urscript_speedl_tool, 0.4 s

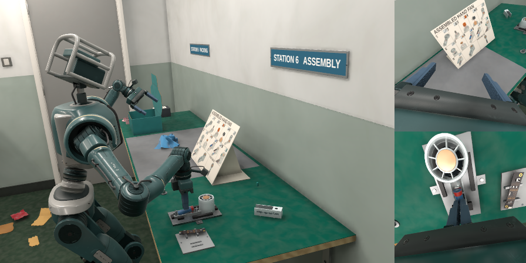R -90 645 1213, 0 100 0, 28 0 -96, 4. L -287 378 1875, 79 57 -20, -49 41 -77, 110. Base. Camera 694, -2 28 96, 100 7 0

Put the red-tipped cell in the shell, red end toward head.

speedl(in_tool([0.000, -0.001, 0.020, 0.00, 0.00, 0.00]), a=5) # right
rq_move(239) # right
speedl(in_tool([0.000, 0.000, 0.000, 0.00, 0.00, 0.00]), a=5) # left
rq_move(0) # left
set_base([0.000, 0.000, 0.000])
